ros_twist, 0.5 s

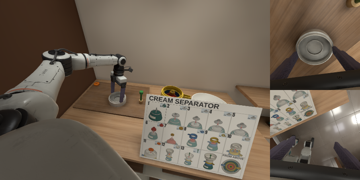R 397 -188 294, -1 0 -100, 0 -100 0, 128. L 438 529 64, -20 4 -98, -15 -99 -1, 115. Base. Head 43 38. Camera 133 59 539, 57 54 -61, 69 -73 0

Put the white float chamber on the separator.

right_twist: {linear: {x: 0.000, y: 0.000, z: 0.000}, angular: {x: 0.00, y: 0.00, z: 0.00}}
right_gripper: {position: 0.128}
left_twist: {linear: {x: 0.009, y: -0.012, z: 0.103}, angular: {x: 0.00, y: 0.00, z: -0.34}}
left_gripper: {position: 0.101}
cmd_vel: {linear: {x: 0.000, y: 0.000}, angular: {z: 0.000}}
head: {pan: 0.00, tilt: 0.00}
